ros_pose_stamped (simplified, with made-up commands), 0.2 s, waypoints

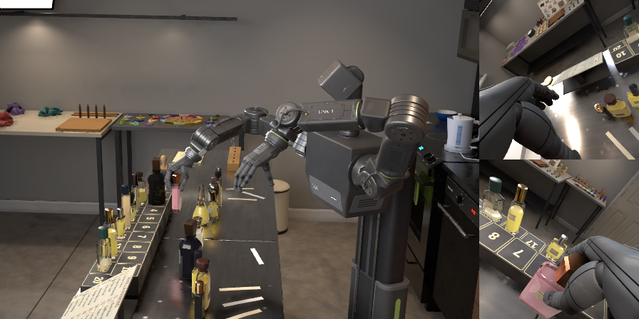R 507 -353 1134, 9 20 -98, 93 -37 2, 20, tips 12 23 104, 18 56 105, 4 56 105, -10 55 102, -23 53 92. L 447 170 1308, 0 0 -100, -100 0 0, 81, tips 13 10 103, 18 -89 104, 3 -89 105, -11 -90 102, -24 -88 86. Base. Camera 1060 1531 1810, -37 -89 -28, -92 38 2
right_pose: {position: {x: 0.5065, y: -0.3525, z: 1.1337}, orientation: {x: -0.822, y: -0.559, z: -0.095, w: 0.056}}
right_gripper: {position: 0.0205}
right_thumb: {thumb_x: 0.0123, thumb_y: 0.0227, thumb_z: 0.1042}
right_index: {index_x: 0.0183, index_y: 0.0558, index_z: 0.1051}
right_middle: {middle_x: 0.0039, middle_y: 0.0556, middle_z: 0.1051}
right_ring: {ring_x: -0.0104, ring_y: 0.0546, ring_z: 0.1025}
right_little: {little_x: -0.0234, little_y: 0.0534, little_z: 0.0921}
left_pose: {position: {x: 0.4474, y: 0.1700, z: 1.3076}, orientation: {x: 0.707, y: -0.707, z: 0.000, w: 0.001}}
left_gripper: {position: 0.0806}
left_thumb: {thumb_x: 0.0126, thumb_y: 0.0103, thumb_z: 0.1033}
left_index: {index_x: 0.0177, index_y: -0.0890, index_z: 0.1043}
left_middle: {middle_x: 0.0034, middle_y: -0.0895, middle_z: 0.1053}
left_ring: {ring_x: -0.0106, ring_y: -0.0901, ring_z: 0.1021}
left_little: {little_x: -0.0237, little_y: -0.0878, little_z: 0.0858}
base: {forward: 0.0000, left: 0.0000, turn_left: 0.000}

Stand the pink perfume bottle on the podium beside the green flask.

right_pose: {position: {x: 0.4833, y: -0.4619, z: 1.1237}, orientation: {x: -0.813, y: -0.572, z: -0.098, w: 0.054}}
right_gripper: {position: 0.0052}
right_thumb: {thumb_x: 0.0132, thumb_y: 0.0490, thumb_z: 0.0939}
right_index: {index_x: 0.0171, index_y: 0.0422, index_z: 0.1006}
right_middle: {middle_x: 0.0037, middle_y: 0.0491, middle_z: 0.1029}
right_ring: {ring_x: -0.0102, ring_y: 0.0480, ring_z: 0.1002}
right_little: {little_x: -0.0233, little_y: 0.0540, little_z: 0.0921}
left_pose: {position: {x: 0.4476, y: 0.1706, z: 1.3073}, orientation: {x: 0.708, y: -0.707, z: 0.000, w: 0.000}}
base: {forward: -0.0003, left: 0.0002, turn_left: 0.000}
